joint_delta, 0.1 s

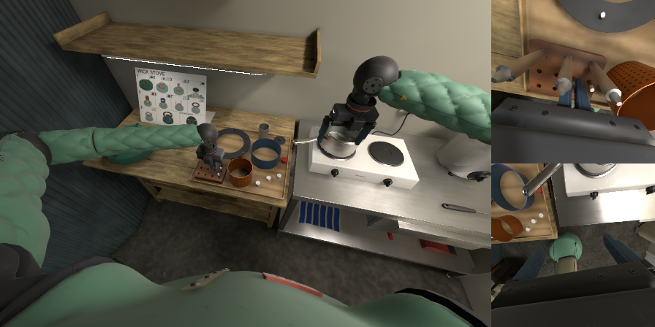R joints 71 61 -71 130 -95 98 -113, 586 -260 1124, 0 0 -100, 0 -100 0, 110. L joints 62 51 -89 115 64 -79 59, 629 201 858, 1 0 -100, -14 -99 0, 7. Torso joints 806. Base. Camera 137 6 1556, 60 5 -80, 9 -100 0

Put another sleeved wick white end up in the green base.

L503502502504503496500493 B500500500
